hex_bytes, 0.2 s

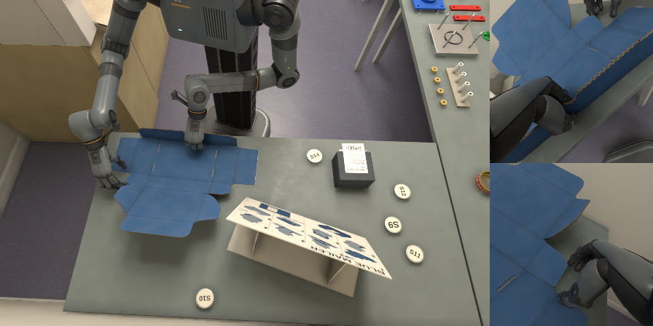R -452 985 401, 25 97 -1, 2 -2 -100, 54, tips 17 12 124, 27 82 125, 6 82 125, -16 82 121. L -199 1002 549, 2 99 16, 19 -16 97, 0, tips 17 -40 122, 24 -56 123, 6 -55 123, -13 -55 121. Base. Camera 1020, -1 91 41, 100 1 0

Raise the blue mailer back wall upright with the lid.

7B698C7DC6D7A948274428007E080080A81F8018008208007FA8208008007F579C8967F6811FFF7F384D81A8007C280D8007D78078037F1800800800800
